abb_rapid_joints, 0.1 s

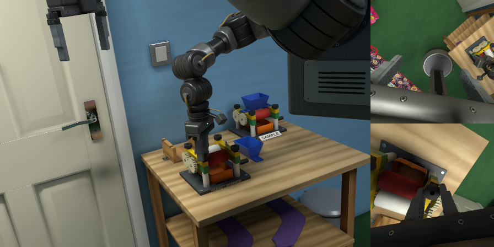R joints 77 14 -102 89 -74 -13 161, 491 -103 123, 0 0 -100, -7 100 0, 28. L joints 136 19 -129 88 -71 43 152, 555 226 518, 0 0 -100, 0 -100 0, 110. Torso joints 881. Base. Camera -55 778 611, 53 -78 -34, -84 -52 -12
T_ROB_R: MoveAbsJ [77.0,13.6,-102.4,89.3,-74.2,-12.5,161.2], vmax, fine, tool0;
T_ROB_R: g_MoveTo 27.7;
T_ROB_L: MoveAbsJ [135.8,18.7,-128.6,88.0,-71.3,43.5,151.6], vmax, fine, tool0;
T_ROB_L: g_MoveTo 110.0;
Set_torso [880.9];
Set_base [0.0,0.0,0.0];

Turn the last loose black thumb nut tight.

T_ROB_R: MoveAbsJ [77.0,13.6,-102.5,89.3,-74.1,-12.4,160.3], vmax, fine, tool0;
T_ROB_R: g_MoveTo 40.7;
